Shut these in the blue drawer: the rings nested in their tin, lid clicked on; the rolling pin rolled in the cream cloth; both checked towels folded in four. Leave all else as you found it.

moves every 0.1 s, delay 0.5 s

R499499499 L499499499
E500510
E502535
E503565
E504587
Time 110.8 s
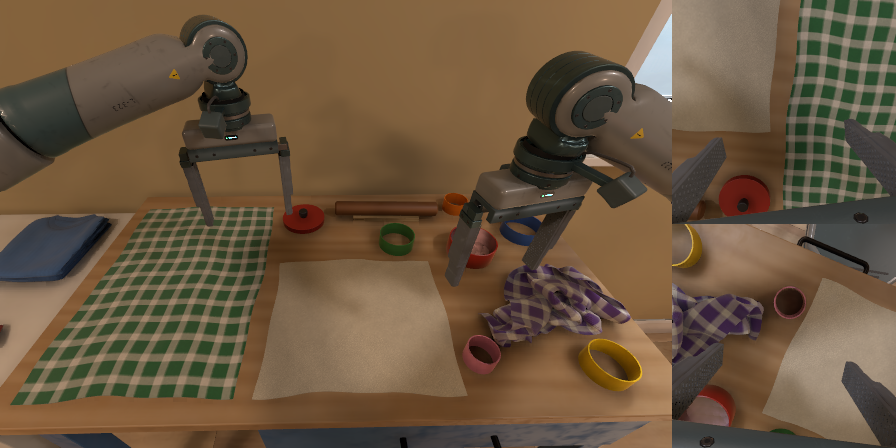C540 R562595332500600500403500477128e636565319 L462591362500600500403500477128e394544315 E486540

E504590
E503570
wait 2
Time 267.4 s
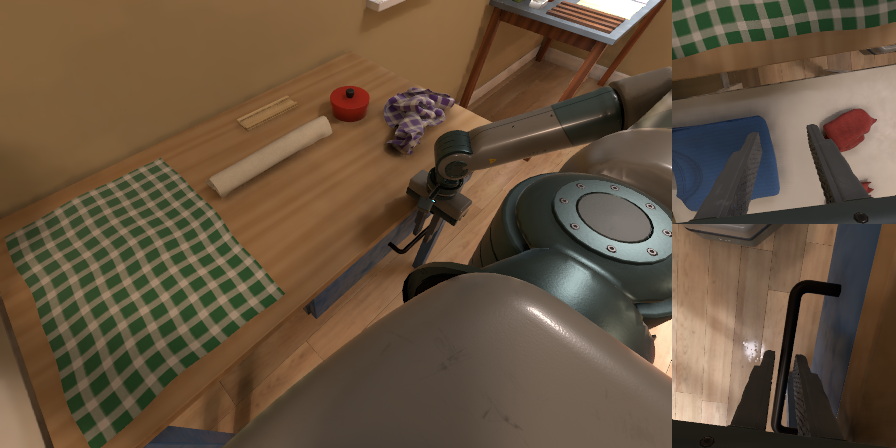C555 R556668359500600500432500573020e626556341 L346602275501600500568500426049e348529190 E457554

R501499498499500500494
R501499498500500500494
R501499498500501500494
hold
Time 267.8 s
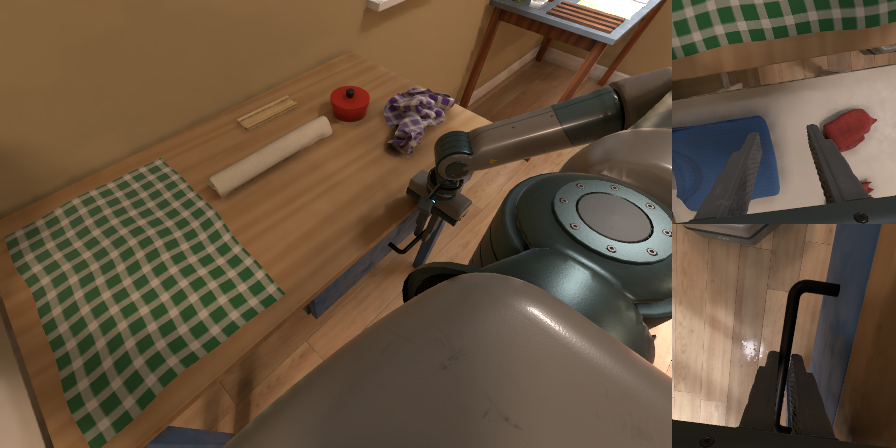C555 R555668359500600501432499573012e626556341 L346602275501600500568500426049e348529190 E457554

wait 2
R502499497
R504499495
R509499490
R514499484
R519499479
R522499475499501499500
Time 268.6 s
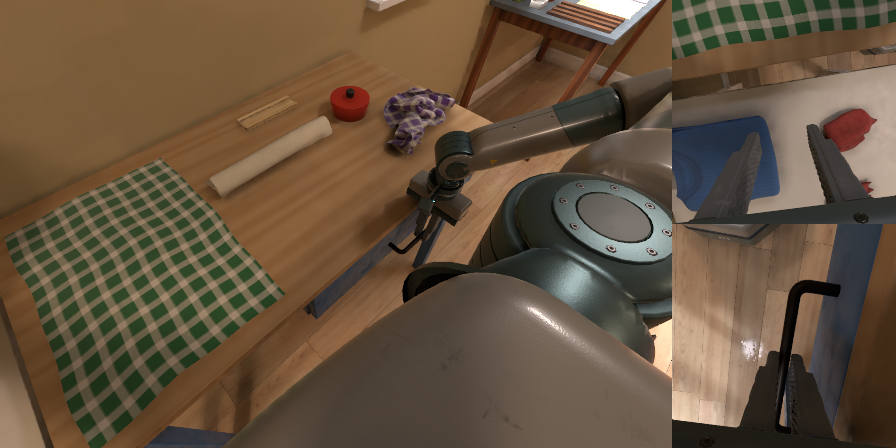C555 R556668359499600501431499573012e626556341 L346602275501600500568500426049e348529190 E457554

R524499473
R526499472
R526499472e516496472
R526499471
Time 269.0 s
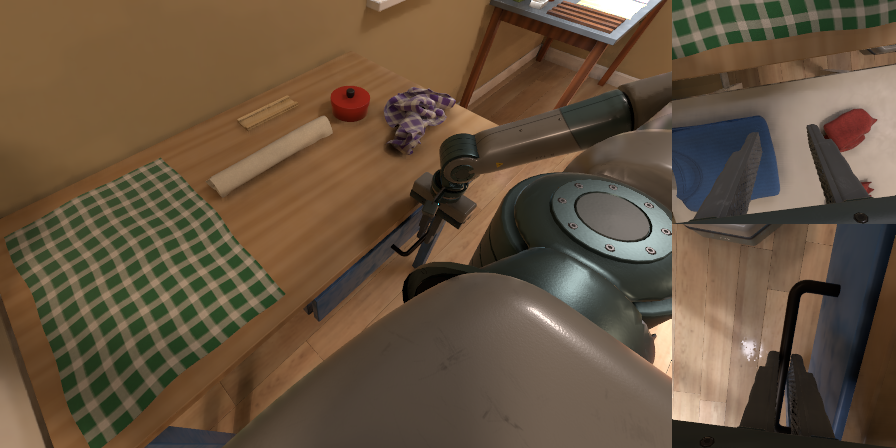C555 R559668356499600501431498572012e629556337 L346602275501600500568500426049e349529189 E457554

R526499471
R526499472
R526499472
R526499472e513491470
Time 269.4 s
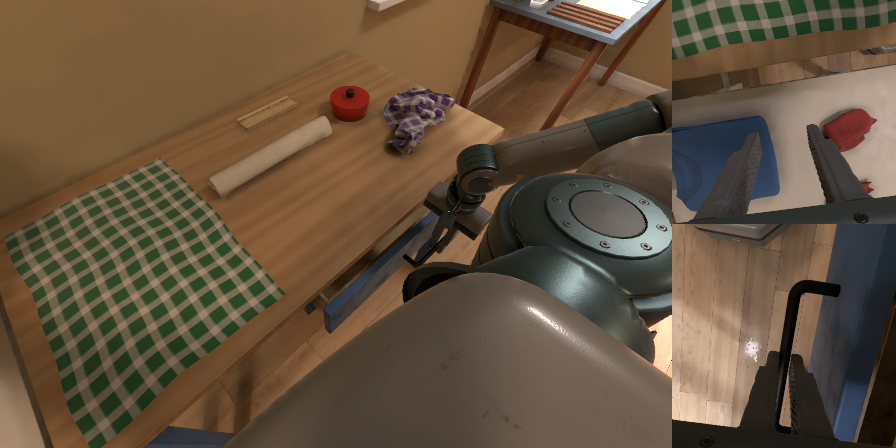C555 R565668348499600501431498572012e635554328 L346602275501600500568500426049e349529189 E457554

R526499471e511492470
R526499471e512490468
R526499471e510491468
R526499472
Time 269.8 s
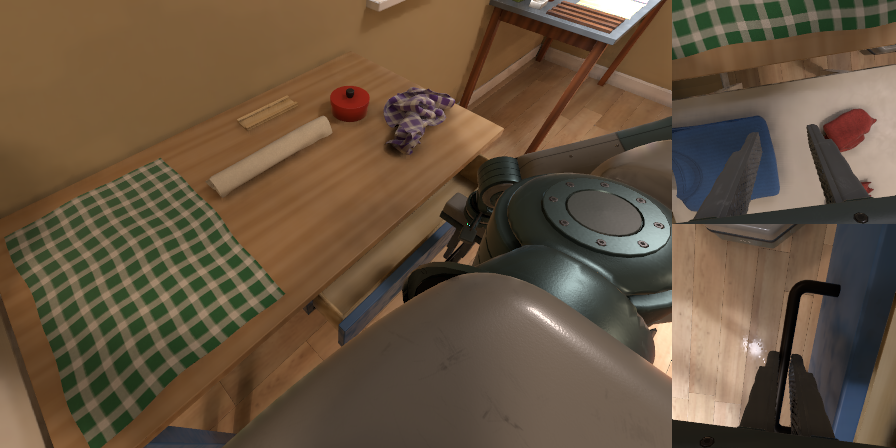C555 R573668341499600501431498572012e640552319 L346602275501600500568500426049e348529190 E457554

R523499474
R520499477
R516499482
R512499486
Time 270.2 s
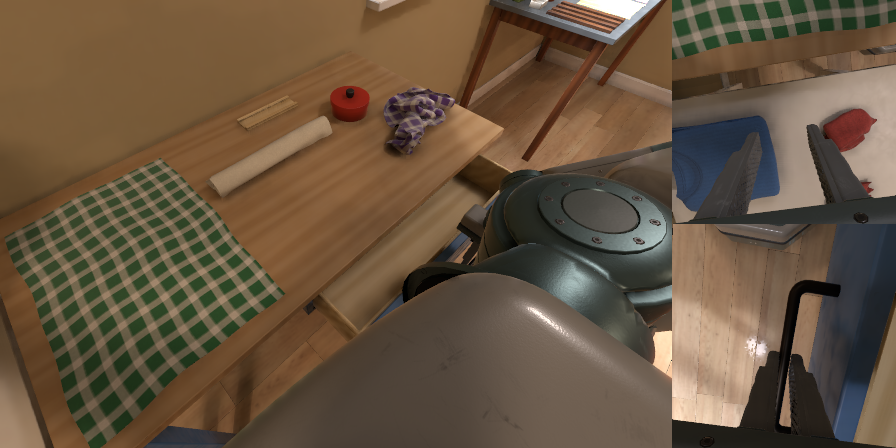C555 R580668333499600501431498572012e644548308 L346602275501600500568500426049e348529190 E457554

hold
hold
hold
hold
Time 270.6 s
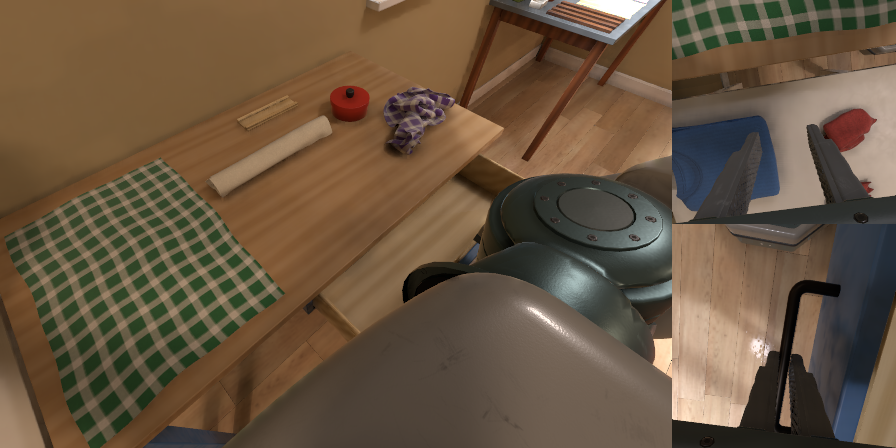C554 R586668327499600501431499572012e645546301 L346602275501600500568500426049e348529190 E457554

R507499491
R511499487
R515499483
R517499481
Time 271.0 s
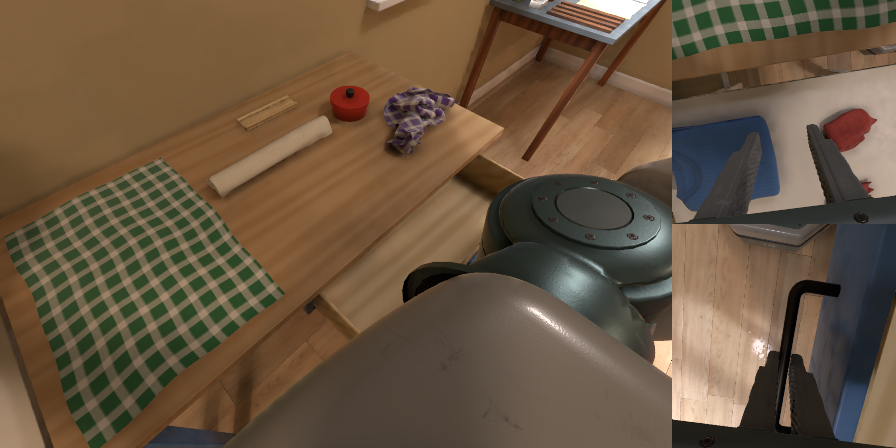C554 R587668325499600501431499572012e646544298 L346602275501600500568500426049e348529190 E457554

R517499481
R517499481e502492481
R517499481
R517499481
R517499481
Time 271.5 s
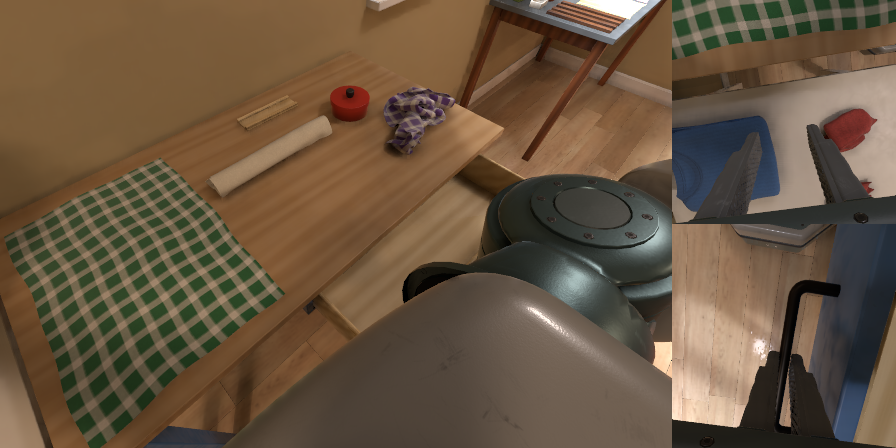C555 R590668322499600501431499572012e646542294 L346602275501600500568500426049e348529190 E457554

R517499481
R517499481
R516499481
R513499485
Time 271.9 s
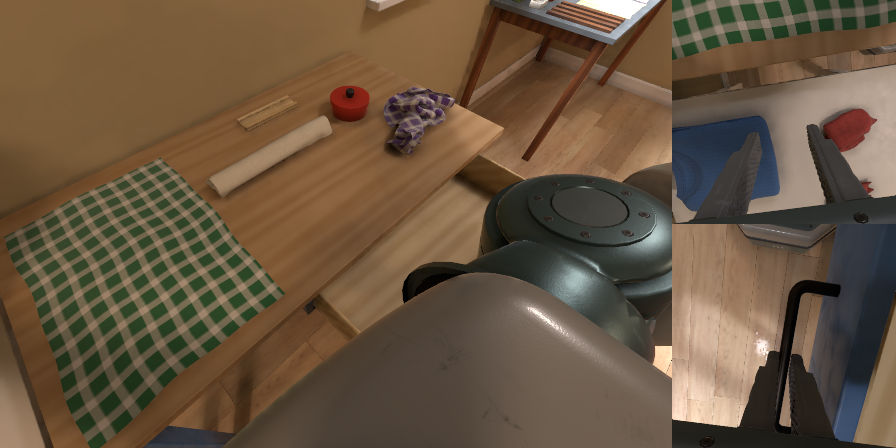C554 R595668317499600501431499572012e647539287 L346602275501600500568500426049e348529190 E457554

hold
hold
hold
hold
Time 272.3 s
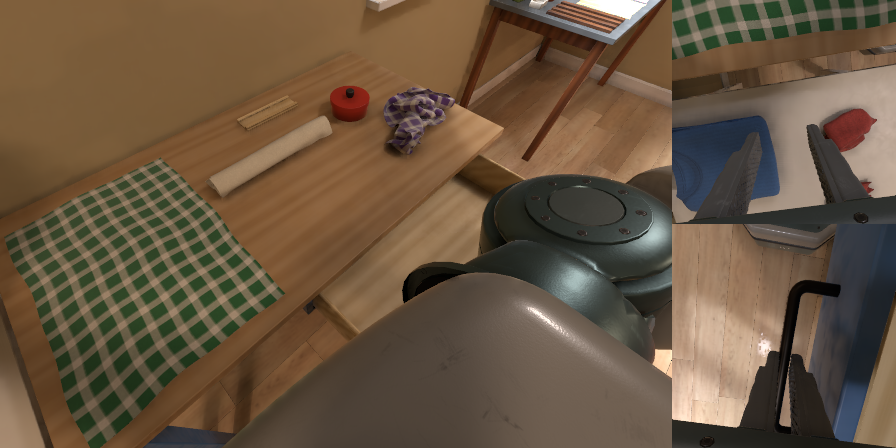C554 R599668313499600501431499572012e647536282 L346602275501600500568500426049e348529190 E457554

R506499492
R510499488
R513499484
R515499483
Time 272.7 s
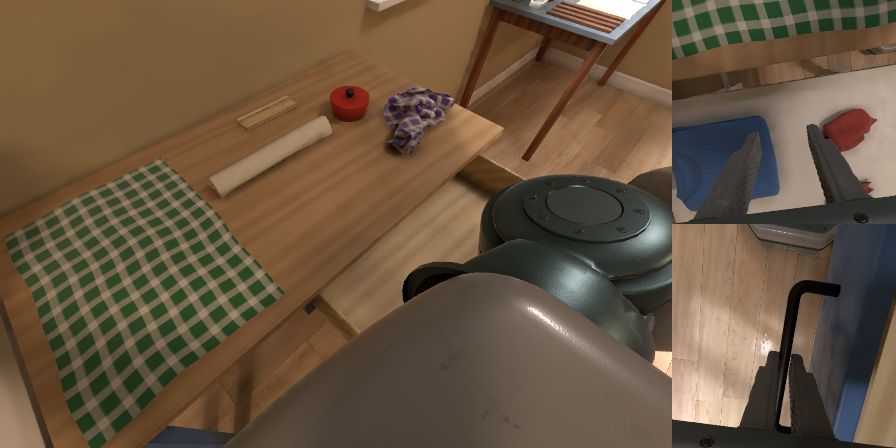C554 R601668310499600501431499572012e647535281 L346602275501600500568500426049e348529190 E457554

R515499483
R514499483
R511499487
hold
R504499494
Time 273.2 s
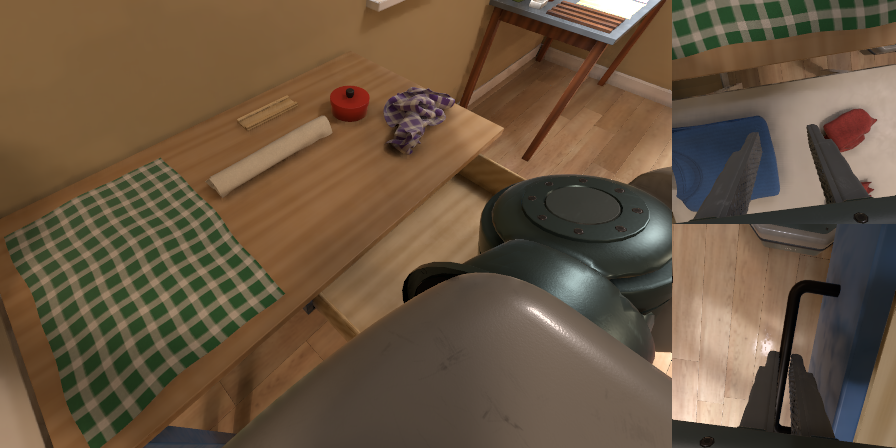C554 R603668309499600501431499572012e647534279 L346602275501600500568500426049e348529190 E457554

R503499495
hold
hold
R506499492
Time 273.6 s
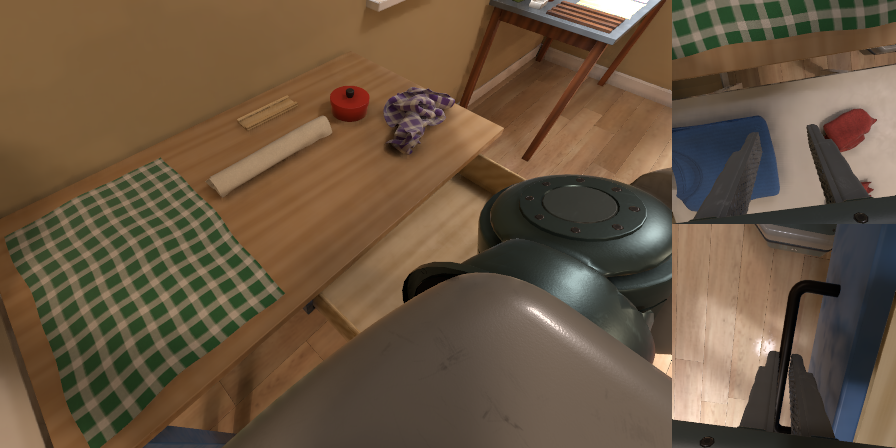C554 R607668304499600501431499572012e646531275 L346602275501600500568500426049e348529190 E457554

R510499488
R514499484
R515499483
R515499482
R514499483
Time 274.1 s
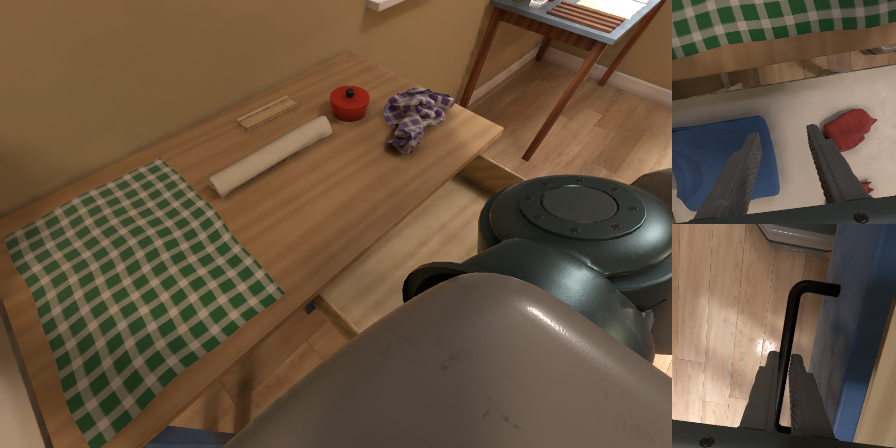C554 R607668304499600501431499572012e646531275 L346602275501600500568500426049e348529190 E457554

R511499487
hold
hold
R503499495
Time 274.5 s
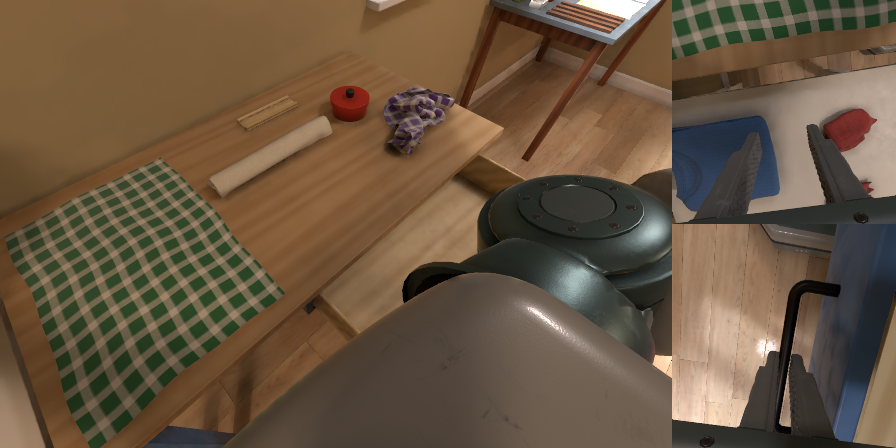C554 R611668300499600501431499572012e646528272 L346602275501600500568500426049e348529190 E457554

hold
hold
R502499497
R501499498499501499510
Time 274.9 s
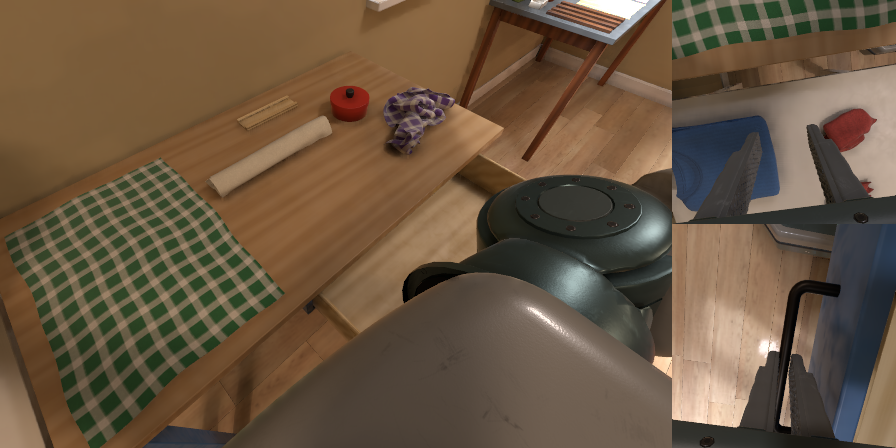C554 R613668298499600501431499572012e645527271 L345602275501600500568500426049e348529190 E457554

R500499498499501499504
hold
hold
R500500500500500500512
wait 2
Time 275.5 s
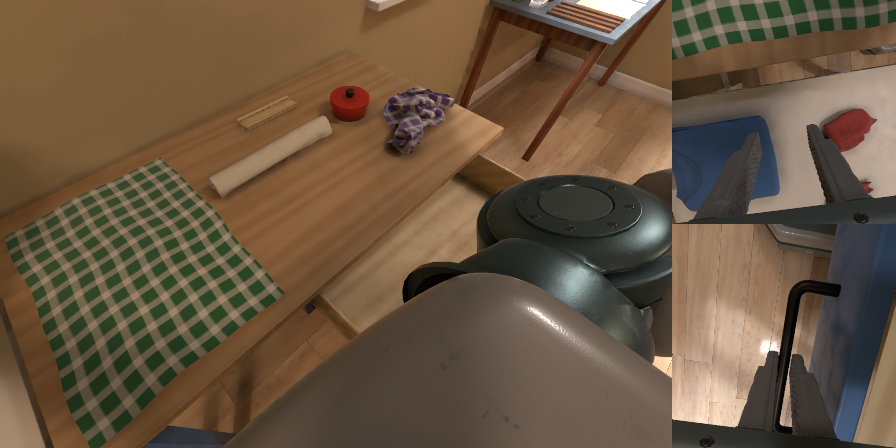C554 R613668298500600501431499573020e645527271 L345602275501600500568500426049e348529190 E457554

hold
R500499499
R500496499
R500490499
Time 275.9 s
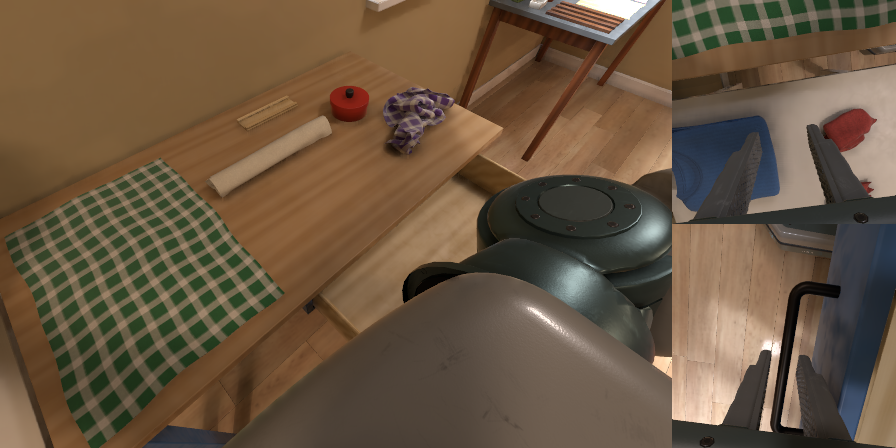C554 R613668298500600500432500573028e645527271 L345602275501600500568500426049e348529190 E457554

R501481499
R501470501
R504460504
R507453510e477440519
R512453521e472437534
R513457532e468440549
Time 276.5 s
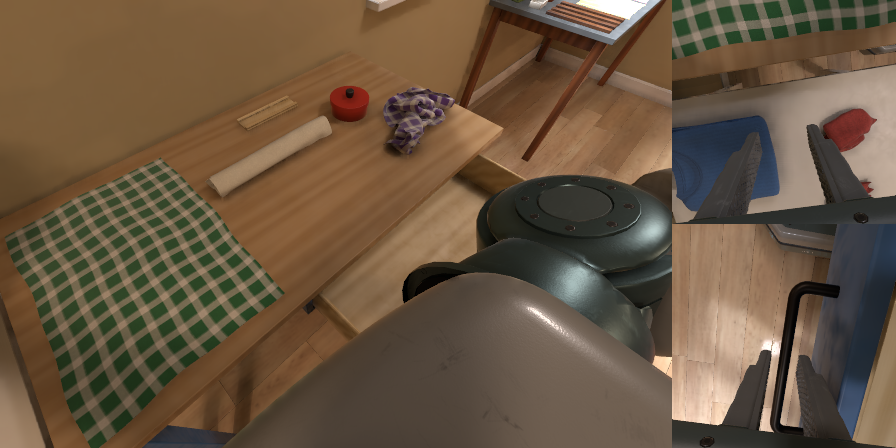C554 R613667298500600500432500573028e644524271 L345602275501600500568500426049e348529190 E457554

R506467542e470454556
R494476549e474470556
R482485551e482486548
R474490551501500500504e487496541
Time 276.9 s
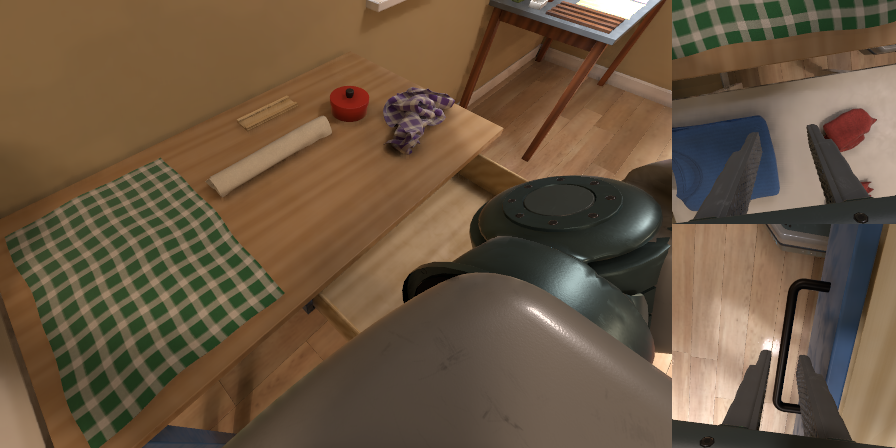C554 R614654300500600500432500573028e638507277 L345602275500600500568500426049e348529191 E457554

R469493550e491502537
R467493550501500501507e491505535
R466492550e492505533
R465491549500500501511e492506530
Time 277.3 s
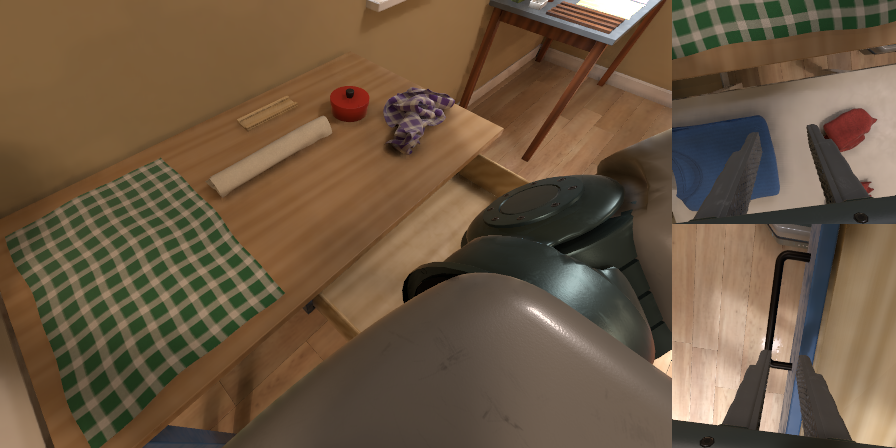C554 R615643313500600500432501573028e629494295 L345602275500600500568500426049e348529190 E457554

R464488548e492506528
R464485546501500500503
R463482543
R464480541
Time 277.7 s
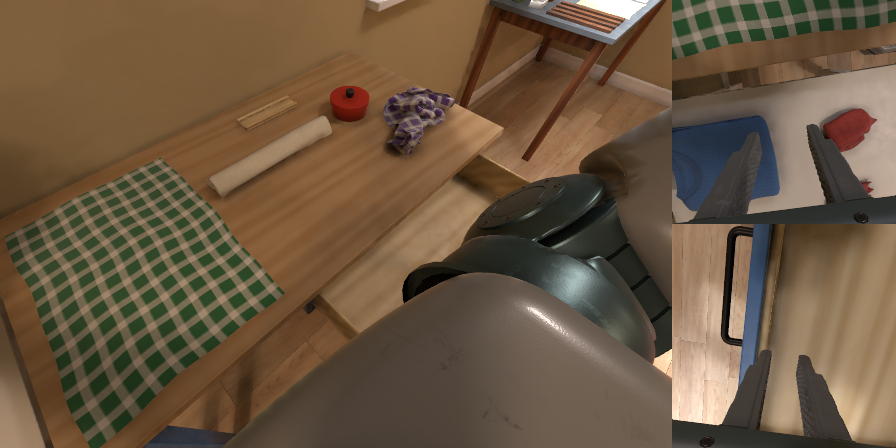C554 R606641330500600500432500573028e626495307 L346602275500600500568500426049e348529190 E457554

R467480535
R472482529500500501503
R479486521
R485490514
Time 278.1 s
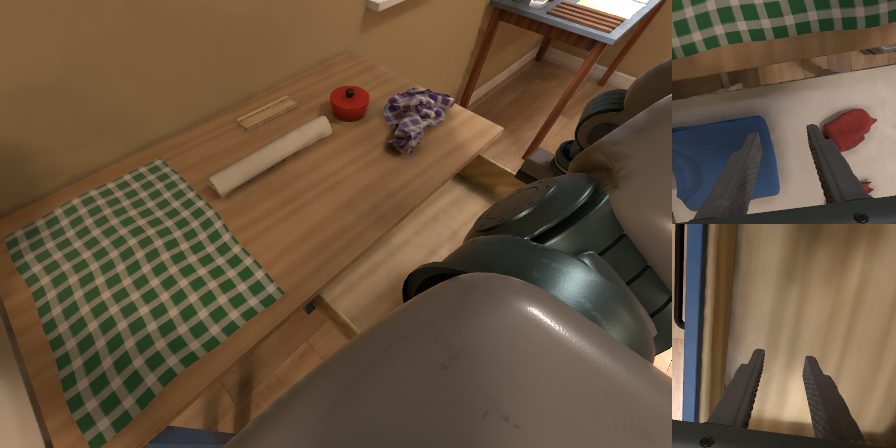C554 R594637345500600499432501573042e624496316 L346602275500600500568500426049e348529190 E457554

hold
R497497503
hold
R500499500
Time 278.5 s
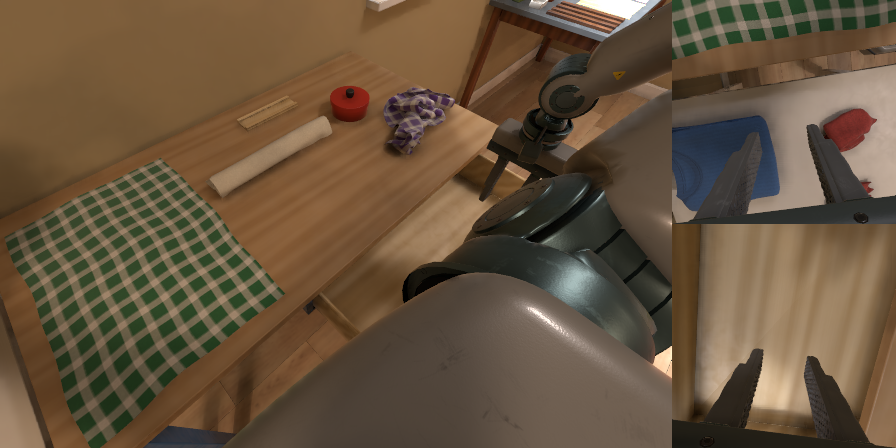C554 R584631357500600500432501573045e622498320 L346602275501600500568500426049e348529190 E457554

hold
hold
hold
hold
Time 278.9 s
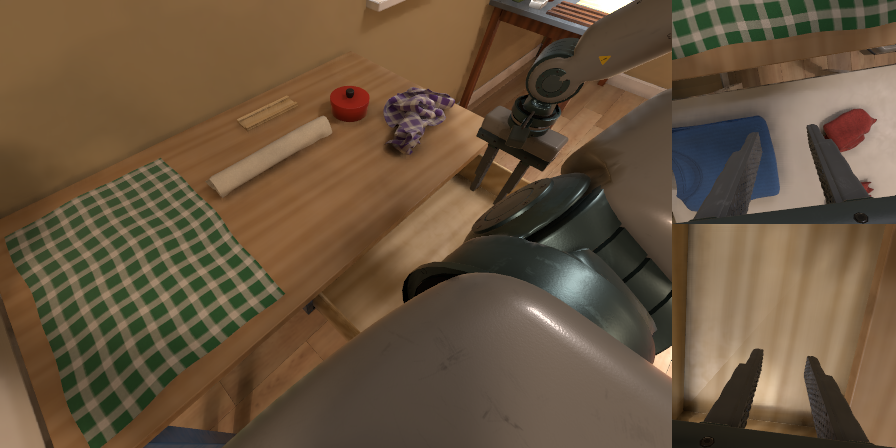C554 R581630360500600500432500573045e622498321 L346602275501600500568500426049e348529190 E457554

R499499498
hold
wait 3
R498498501
R496497504
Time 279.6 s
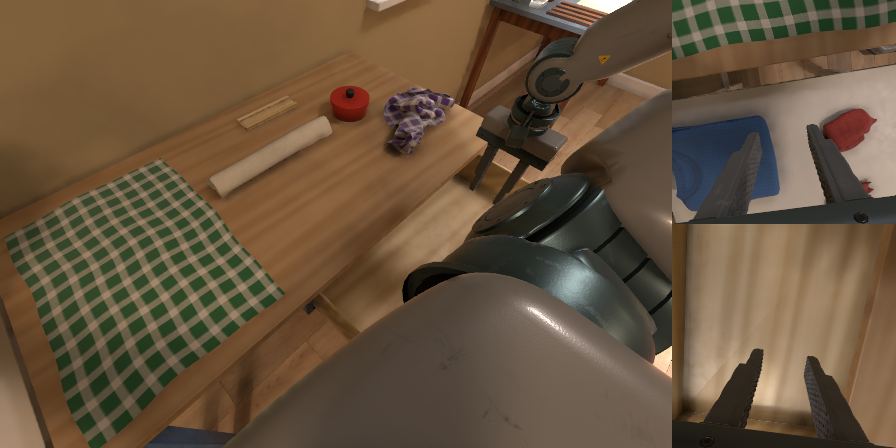C554 R581630360500600500432500573045e622498321 L346602275501600500568500426049e348529190 E457554

R491495509
R486492515
R480489522
R475486529
R469484535
R465482539
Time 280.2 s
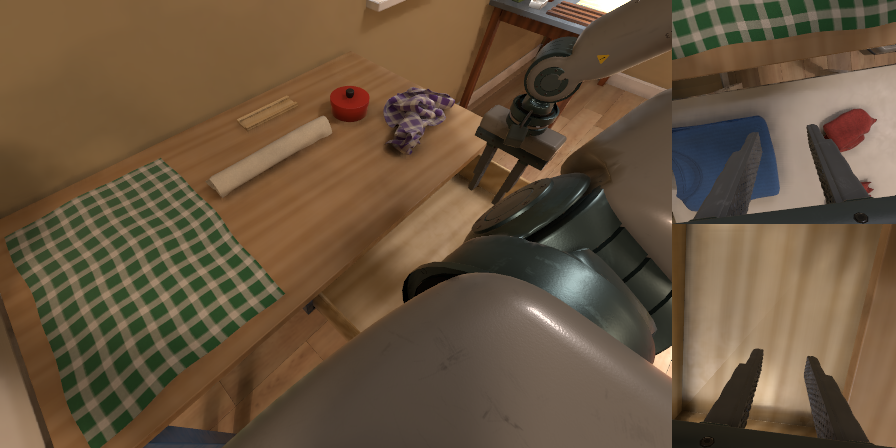C554 R580629361500600500432500573045e622499322 L346602275501600500568500426049e348529190 E457554

R462480542
R462480543
R461479543
R461480543501500500500
